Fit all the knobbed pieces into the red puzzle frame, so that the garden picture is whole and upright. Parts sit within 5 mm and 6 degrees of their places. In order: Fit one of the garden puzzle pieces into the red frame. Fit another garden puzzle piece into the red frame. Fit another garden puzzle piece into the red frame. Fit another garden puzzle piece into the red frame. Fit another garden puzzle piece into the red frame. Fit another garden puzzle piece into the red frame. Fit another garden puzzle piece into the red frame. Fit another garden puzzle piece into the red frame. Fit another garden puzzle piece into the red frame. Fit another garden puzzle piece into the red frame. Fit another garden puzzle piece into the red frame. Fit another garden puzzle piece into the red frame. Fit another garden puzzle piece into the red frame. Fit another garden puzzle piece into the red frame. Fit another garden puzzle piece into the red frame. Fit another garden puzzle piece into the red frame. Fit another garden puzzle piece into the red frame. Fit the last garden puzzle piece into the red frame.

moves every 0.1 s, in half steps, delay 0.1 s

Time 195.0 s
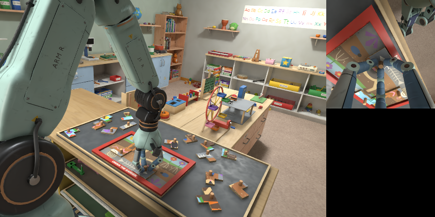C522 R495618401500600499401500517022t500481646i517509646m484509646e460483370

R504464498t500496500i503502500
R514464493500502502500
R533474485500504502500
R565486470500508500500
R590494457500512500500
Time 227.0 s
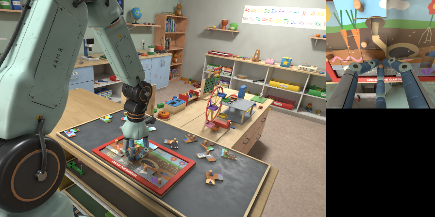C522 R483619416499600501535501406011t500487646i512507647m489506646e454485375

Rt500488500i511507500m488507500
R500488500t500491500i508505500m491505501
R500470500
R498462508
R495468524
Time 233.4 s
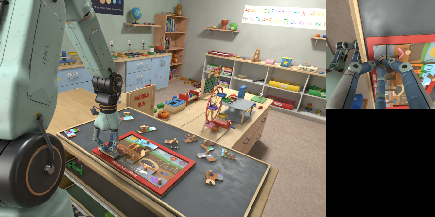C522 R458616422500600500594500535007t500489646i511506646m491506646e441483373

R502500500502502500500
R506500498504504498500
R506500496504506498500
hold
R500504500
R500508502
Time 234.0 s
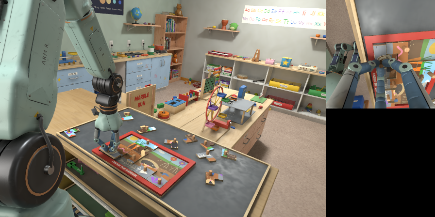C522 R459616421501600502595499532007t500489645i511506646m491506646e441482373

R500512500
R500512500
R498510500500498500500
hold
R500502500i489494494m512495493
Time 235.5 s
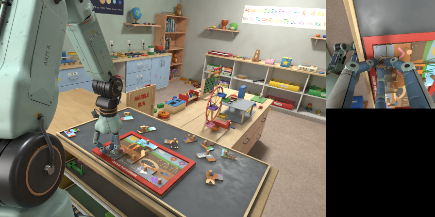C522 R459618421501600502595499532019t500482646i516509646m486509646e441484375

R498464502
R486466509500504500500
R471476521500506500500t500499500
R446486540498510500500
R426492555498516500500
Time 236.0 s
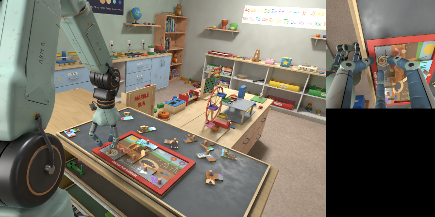C522 R456611424501600503595499530034t500475646i522513647m478512646e439481370

R414498563500518502500
R410500565500518502500
R409500567500518502500
R409500567500518502500
R412500565500518502500
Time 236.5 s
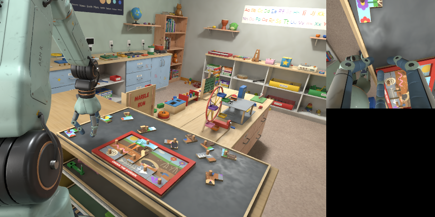C522 R433610440501600501599499514035t500475646i522513647m478512646e431487378

R412500565500518502500
R416500561500516502500
R424502553500514502500
R449506536502510502500
R471512521502506502500
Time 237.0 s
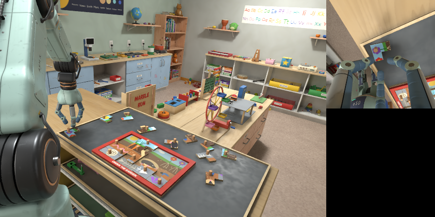C522 R410610457500600500600500499035t500475646i522513647m478512646e422497387

R488522510
R498526504
R500518502
hold
hold
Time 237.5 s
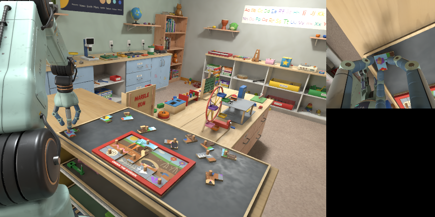C522 R406615460499600500600501496035t500475646i522513647m478512646e420501391

hold
hold
R500504494500500498500t500506500i494496500m506497500
R498510490t500511500i490494500m510494500
R498516492t500511500i489494500m510494500
R500522498t500504500i497498499m503498499
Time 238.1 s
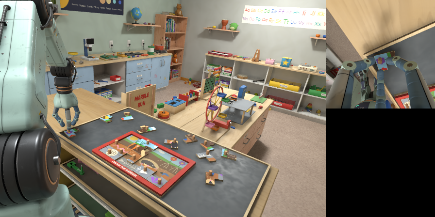C522 R406616459500600501600500496026t500480646i518510647m482510647e420501391

R500522500t500504498i493496497m506496497
R500518500t500504500i497498500m503498500
R500510500t500504499i494497498m505497498
Rt500507497i490494495m509495495
R500502500t500511494i485491490m515492491
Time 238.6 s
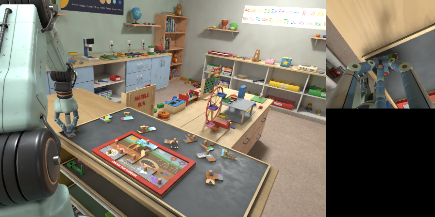C522 R406621458500600500600500496009t500487646i511506646m489506646e419503392

Rm514493492
Rm513493492
R500496500
R500484500
R500470500
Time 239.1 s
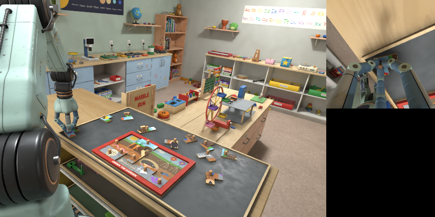C522 R406621458500600500600500496007t500488645i509506645m491505645e419503392

R500456500
R502448498500498500500
R514458495500488500500
R532472489500476500500
R563486476498454500500
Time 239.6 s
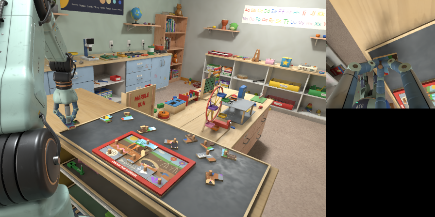C522 R407610458500600501600500500007t500488645i509506645m491505645e421497388

R587494467498432500500
R601498464500422500500
R608500460500418498500
R608500460498416498500
R607500462498416498500
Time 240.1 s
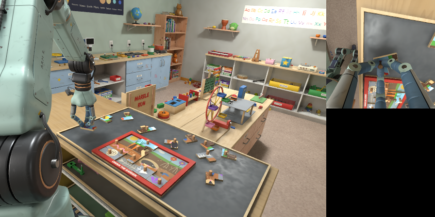C522 R430608449500600501581500558007t500488645i509506645m491505645e430490382

R610500460498414500500
R610500458498414500500
R608500460500416498500
R610500460500414498500
R608500460498414498500
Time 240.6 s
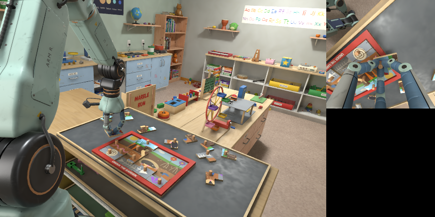C522 R460608439499600501515499599007t500488645i509506645m491505645e442486378

R607500462498416498500
R607500462500416498500
R610502460500414498500
R608502460500416498500
R610500460498416498500
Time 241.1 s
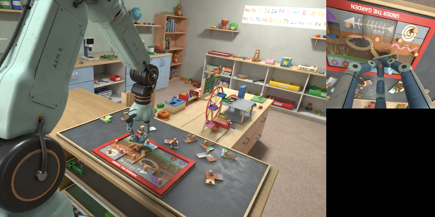C522 R490608428499600501439499580007t500488645i509506645m491505645e456485375

R612500460498414498500
R607500462500416498500
R601500464500422498500
R591502467500428498500
R565510476500448498500
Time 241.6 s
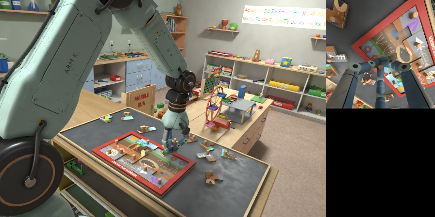C522 R519608417499600501401499514007t500488645i509506645m491505645e471488373

R541520485500468498500i488491491
R516530495500486498500
R504538500
R500528500
R500510500
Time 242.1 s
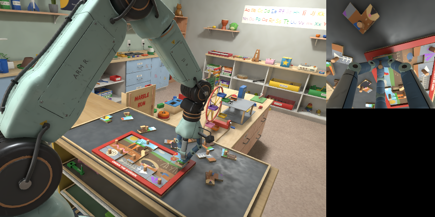C522 R529614414500600501401500486007t500488645i510505645m491505645e479492375

hold
hold
Rt500510494i487492492m511493493
hold
hold
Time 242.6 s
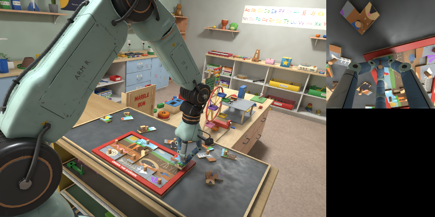C522 R529615414500600501401500487007t500488645i510505645m491505645e479493375

R500500502
R498500508500500498500
R498502512500500496500
R498502512500502496500
R498502510
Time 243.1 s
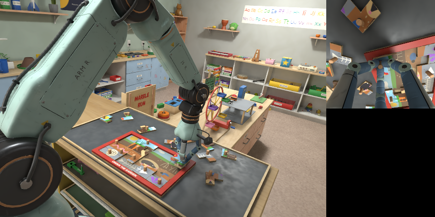C522 R529616415501600501401502487007t500488645i509505645m491505645e479493376

R498504506500500498500
R500506502
R500508500
R500510500
R500512500
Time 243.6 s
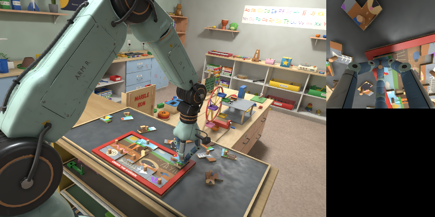C522 R529617417503600501401503487007t500488645i509505645m491505645e479494377

R502512500
R502508500
hold
hold
R500500500t500507497i492494495m508495496
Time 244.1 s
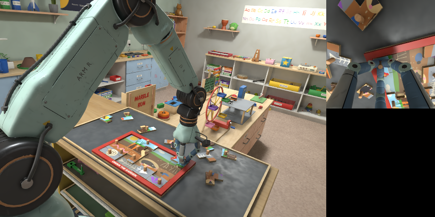C522 R529619417503600501401503487008t500487645i510505645m490505645e480495378

Rt500502499i498499499m502499499
Rt500498500i501501500m499501500
R500500500t500497500i503502500m497502500
R500498500t500493500i506504500m494504500
R500494500t500488501i511507501m488507501
R500478500t500491501i509505501m490506501
R502464500
R514464505500502500500m498501501
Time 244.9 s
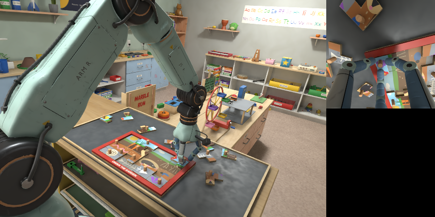C522 R529617417503600501401503487030t500476646i519511646m481511646e479494377

R530472511
R555486522500502502500
R579494533500504502500
R591500537500504502500
R595500540500504502500
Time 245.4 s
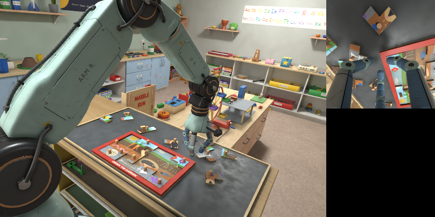C522 R540610421502600501401502490034t500475646i521512646m478512647e484497377

R599500540500506502500
R597500540500506500500
R591502537500504500500
R581502535502504500500
R557506524
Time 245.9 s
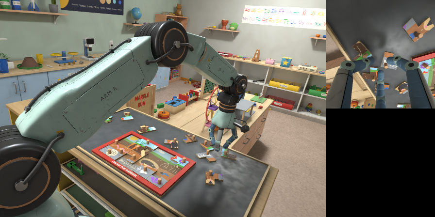C522 R566610432500600500400500494034t500475646i521512646m478512647e502518382

R535512515
R516520507
R506526504
R502518502500502500500
hold
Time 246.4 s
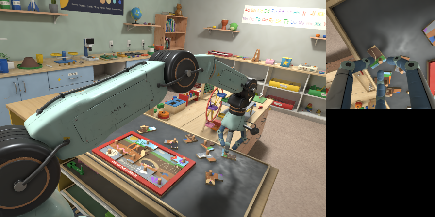C522 R575615436500600500400500495034t500475646i521512646m478512647e509531384

hold
hold
hold
R498512502502500498500t500511500i491495500m510494500
R496524504
R496522504t500512500i490495500m511494500
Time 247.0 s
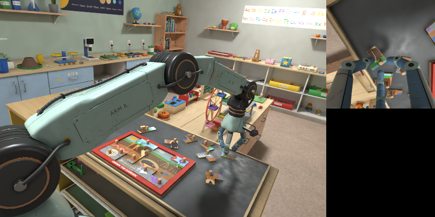C522 R575617436500600501400500496031t500477647i520512646m480512647e509532384

R498518502t500502499i497498499m504498498
R500510502t500506497i492495496m509495495
R500504500t500501500i499499500m503498499
Rt500505499i495497498m506497498
R500500500t500508497i491495495m509495495
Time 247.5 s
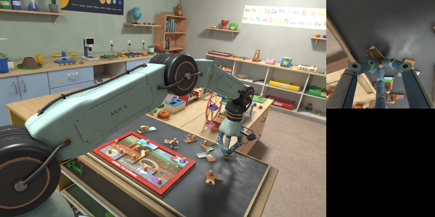C522 R574620437500600501400500496009t500487646i511506645m490506645e509533385

Rt500509496i489494494m511494494
R500498500
R500484500
R500468500
R500454500t500508496m511494494
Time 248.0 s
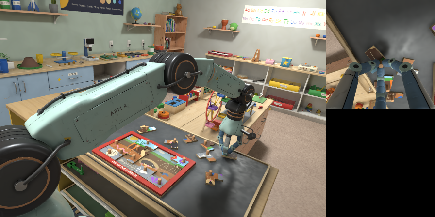C522 R574618437500600501400500496007t500489646i511506645m491505646e509532384

R496450498500502500500
R484458495500512500500i489494494
R468472491500528500500t500509495m512493493
R440486486500552502500
R415494479500574502500i488493493
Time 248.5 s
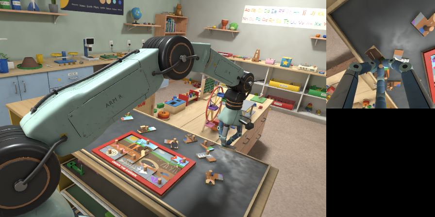C522 R569608435501600502401500512007t500489646i511506645m491505646e505523383

R401496474498584500500t500510495i486492492m514492492
R397498472498590502500t500511494i485492491m515492490
R395500472500592502500
R395502472500594502500
R393500474500594502500
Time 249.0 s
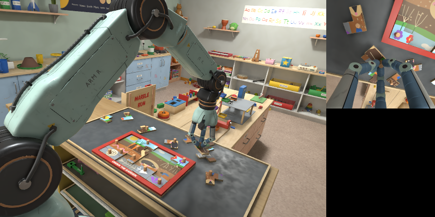C522 R542608428501600501441499581006t500489646i511506645m491505645e487501380

R395500474500592502500
R399500474500586502500
R413502477500576502500
R437510484500558504500
R464518493500534504500
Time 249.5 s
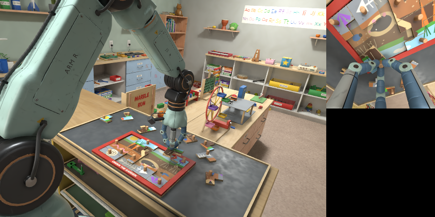C522 R515608421501600502516498599006t500489646i511506645m491505645e469488375

R484532497498516502500
R496540500
R498528500
hold
hold
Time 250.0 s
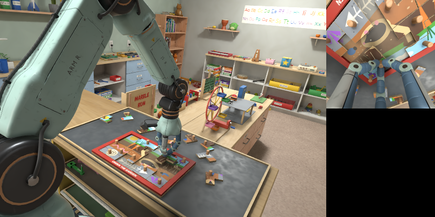C522 R512615420500600501527499596006t500489646i511506645m491505645e469490377

hold
R502500500
hold
hold
hold
R502500498500502500500
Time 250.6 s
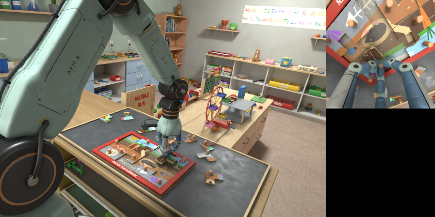C522 R512615420500600501527499596006t500489646i511506645m491505645e469490377

R504502496498506502500
R506502494498508504500
R504504498
R500506500
R500508500
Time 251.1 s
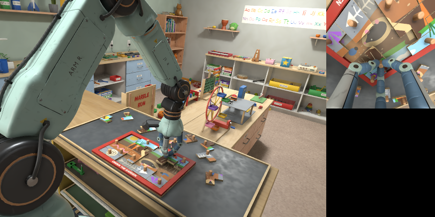C522 R513616419499600500531501595006t500489646i511506645m491505645e471491378

R500510498
R502512498
R502512500
hold
hold
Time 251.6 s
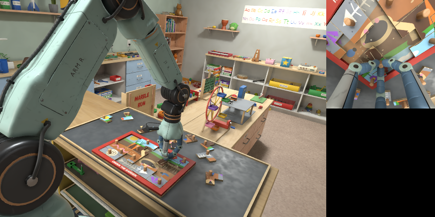C522 R513618419499600500531501595006t500489646i511506645m492505645e472492379

hold
Rt500506497i492496496m507496496
R500500500t500500501i499500500m501500500
Rt500498500i502501500m498501500
R500500500t500496500i504502500m497502500
Rt500489499i509506500m490506500
R500496500t500487500i511507500m487507500
R500480500t500491501i507505501m490505501
R502464502m495503501
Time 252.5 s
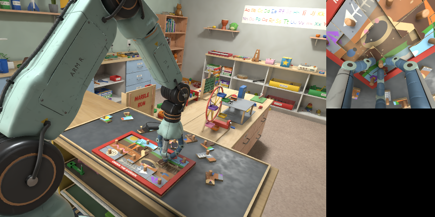C522 R513618419498600500531501595030t500477646i520512646m481511646e472492379

R510464512500498500500
R521476527500496500500
R538486553500490500500
R555494574500486498500
R565498586500484498500
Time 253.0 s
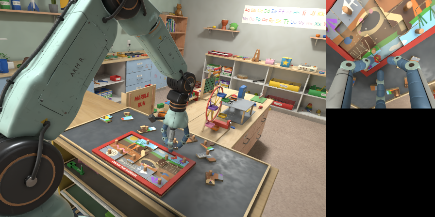C522 R519610428499600500525501597035t500475647i522513647m478513646e472492379

R567500591502484500500
R567500591502484498500
R567500591502484498500
R563500588502486498500
R557502578502486498500
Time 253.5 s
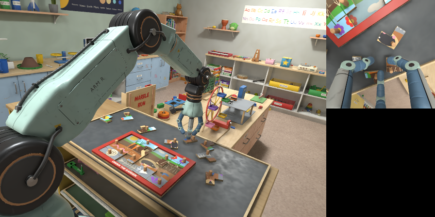C522 R537610452499600500511500599035t500475647i522513647m478513646e485511391

R540506556502490498500
R523514531502494498500
R509522514
R502526506
R500518502
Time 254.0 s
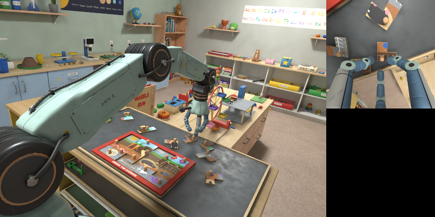C522 R545614463500600500504500600035t500475647i522513647m478513646e492529397

hold
hold
hold
hold
R498514504t500513500i490494500m510494500
R496528506502500502500
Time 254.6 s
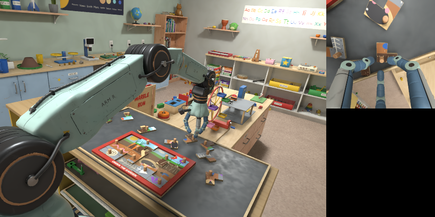C522 R545615463500600501504499600035t500475647i522513647m478513646e492530397

R496528504t500512500i490494500m510494500
R500520500
R500510500t500502499i498499499m502499499
Rt500506497i494496496m506496496
Rt500510495i488493493m512493493
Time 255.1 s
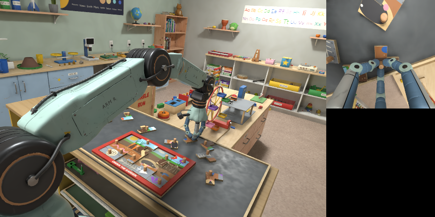C522 R544621464499600501504499600010t500488647i512507647m488507647e493533398

Rt500513494i485491491m515491491
Rt500512494i485491491
R500496500
R500484500
R500470500m515492491
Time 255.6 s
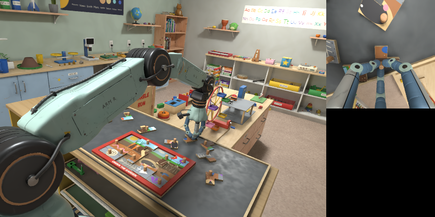C522 R544620464499600501504499600007t500491646i511506646m490506645e493532398

R500456498
R500450496
R495458486498496500500
R487472470498492500500
R476486443500488500500
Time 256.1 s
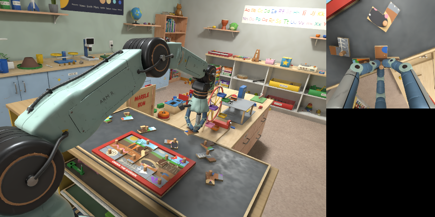C522 R543609462500600501502499600007t500491646i511506646m490506645e491526396

R465494421500482500500
R459498406500480500500
R458500400500478500500
R456500398498478502500
R458500400498478502500
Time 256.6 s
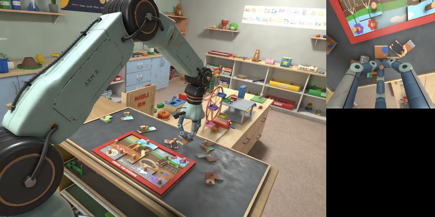C522 R534608438500600502484498599007t500491646i511506646m490506645e482503385

R458500402498478500500
R456500400498478500500
R460500404498480502500
R465502417498482502500
R474510441498488500500
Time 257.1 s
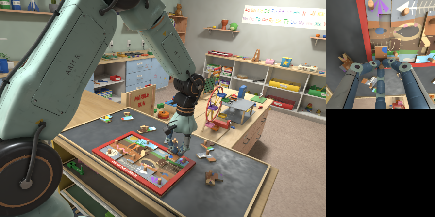C522 R523608411500600502465498594007t500491646i511506646m490506645e473488372

R483520465498492500500
R493532486
R498540496
R502526500
R500508502
